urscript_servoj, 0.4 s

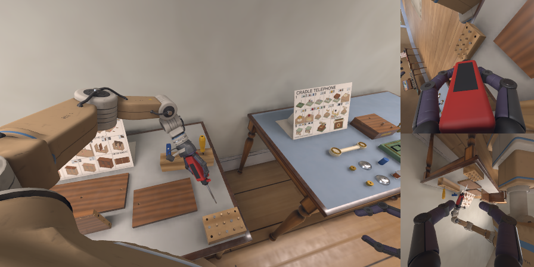R joints 80 53 -97 66 -62 57 -78, 399 -278 272, -10 84 -53, -99 -13 0, 47, tips 0 -32 146, 0 31 146. L joints 73 37 -97 66 -60 40 23, 384 193 177, -24 -68 -69, 4 71 -71, 34, tips 0 25 145, 0 -26 146. Torso joints 632. Base. Head 28 44. Camera 90 38 726, 63 34 -70, 47 -88 0
servoj([1.3901, 0.9240, -1.6948, 1.1587, -1.0882, 1.0022, -1.3529]) # right
rq_move(161) # right
set_thumb([0.000, -0.032, 0.146]) # right
set_index([0.000, 0.031, 0.146]) # right
servoj([1.2702, 0.6438, -1.6973, 1.1438, -1.0400, 0.6963, 0.4016]) # left
rq_move(185) # left
set_thumb([0.000, 0.025, 0.145]) # left
set_index([0.000, -0.026, 0.146]) # left
set_torso([0.632])
set_base([0.000, 0.000, 0.0000])
set_head([0.4875, 0.7675])

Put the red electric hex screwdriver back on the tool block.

rq_move(160) # right
set_thumb([0.000, -0.032, 0.145]) # right
servoj([1.4159, 0.5823, -1.8407, 1.1111, -1.0723, 0.6278, 0.2065]) # left
rq_move(215) # left
set_thumb([0.000, -0.016, 0.123]) # left
set_index([0.000, 0.029, 0.108]) # left
set_base([0.000, 0.000, -0.0002])
